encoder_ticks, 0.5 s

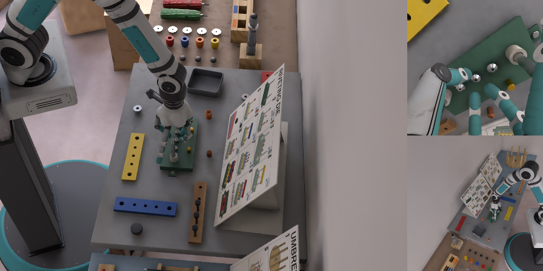R joints 31 28 124 0 28 -7, 427 -219 54, 0 0 -100, 92 -39 0, 27, tips 0 -21 147, 112 -37 130, 13 18 147, -13 18 147, -112 -37 130. Torso joints 686. Base. Camera 191 -1216 1346, 19 59 -79, 95 -31 0
2398,2370,3455,2045,2367,1963,27,0,-21,147,112,-37,130,13,18,147,-13,18,147,-112,-37,130,686,0,0,2048

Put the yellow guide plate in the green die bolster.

2398,2221,3453,2046,2519,1962,27,0,-21,146,113,-37,130,13,17,147,-13,18,147,-112,-37,129,686,0,0,2048
